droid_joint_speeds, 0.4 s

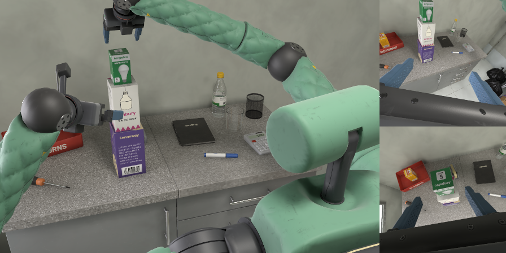R joints 108 -2 -69 73 -116 101 67, 828 265 540, 63 2 -78, 3 -100 0, 84. L joints 22 72 37 141 -78 82 22, 457 393 487, 76 -47 -45, -54 -84 -2, 110. Torso joints 638. Camera -444 445 946, 83 -26 -50, -30 -95 0

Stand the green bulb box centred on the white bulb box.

done
